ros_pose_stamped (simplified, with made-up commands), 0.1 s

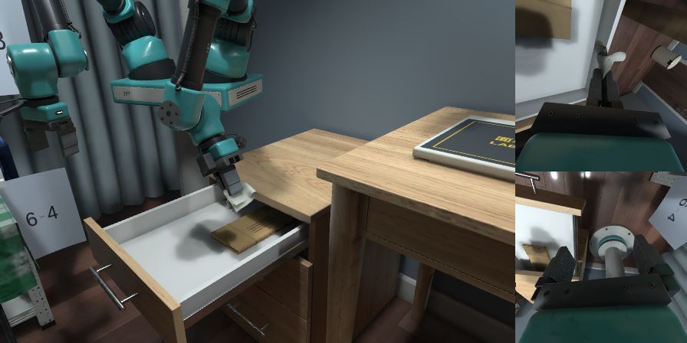R 585 20 751, 0 0 -100, 0 -100 0, 94. L 478 431 665, 15 49 -86, 23 82 52, 5. Camera 1087 784 1011, -83 -39 -40, -42 91 -3
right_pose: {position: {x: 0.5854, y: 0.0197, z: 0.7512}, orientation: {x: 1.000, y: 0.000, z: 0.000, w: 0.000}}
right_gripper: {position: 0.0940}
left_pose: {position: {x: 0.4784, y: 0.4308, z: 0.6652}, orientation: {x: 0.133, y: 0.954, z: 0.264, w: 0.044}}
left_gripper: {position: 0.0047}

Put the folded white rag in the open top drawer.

right_pose: {position: {x: 0.5854, y: 0.0199, z: 0.7511}, orientation: {x: 1.000, y: 0.000, z: 0.000, w: 0.000}}
left_pose: {position: {x: 0.5258, y: 0.4246, z: 0.6572}, orientation: {x: 0.165, y: 0.936, z: 0.304, w: 0.060}}
left_gripper: {position: 0.0000}
